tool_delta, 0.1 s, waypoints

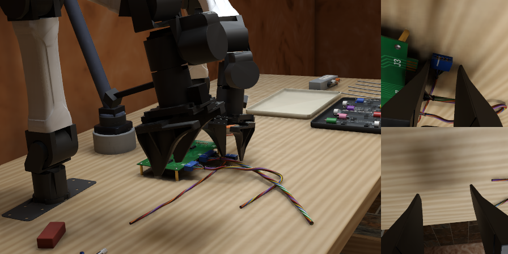R -52 291 853, 18 98 -10, 45 1 89, 64. L 70 386 1158, -12 97 -19, 91 3 -42, 37. Camera 400, -1 27 96, 100 5 0

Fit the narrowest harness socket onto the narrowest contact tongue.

R500500500501499502500 L500500500500500500477
